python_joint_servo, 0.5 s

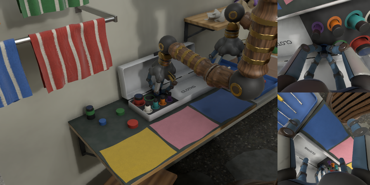R joints -20 -9 -8 124 -1 -115 -63, 402 -65 950, 0 0 -100, 0 100 0, 195, tips 0 -110 179, 109 0 179, 0 109 179, -109 0 179. L joints -64 5 59 95 -2 -81 -53, 636 156 844, 29 -6 -96, -51 83 -21, 27, tips 0 24 178, 23 0 179, 0 -22 178, -23 0 179. Torso joints 566. Base. Camera -261 929 1541, 70 -50 -52, -60 -80 -5
right.servo_j([-0.351, -0.153, -0.137, 2.163, -0.024, -2.010, -1.094])
right.gripper.move(0.195)
right.move_thumb(0.000, -0.110, 0.179)
right.move_index(0.109, 0.000, 0.179)
right.move_middle(0.000, 0.109, 0.179)
right.move_ring(-0.109, 0.000, 0.179)
left.servo_j([-1.111, 0.083, 1.033, 1.664, -0.035, -1.406, -0.925])
left.gripper.move(0.027)
left.move_thumb(0.000, 0.024, 0.178)
left.move_index(0.023, 0.000, 0.179)
left.move_middle(0.000, -0.022, 0.178)
left.move_ring(-0.023, 0.000, 0.179)
torso.move(0.566)
base.move(0.000, 0.000, 0.000)

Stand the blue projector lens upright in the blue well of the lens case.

right.servo_j([-0.351, -0.152, -0.137, 2.161, -0.023, -2.010, -1.095])
left.servo_j([-1.105, 0.085, 1.028, 1.649, -0.036, -1.392, -0.926])
left.gripper.move(0.012)
left.move_thumb(0.000, 0.012, 0.172)
left.move_index(0.005, 0.002, 0.169)
left.move_middle(0.001, -0.008, 0.171)
left.move_ring(-0.005, 0.003, 0.169)
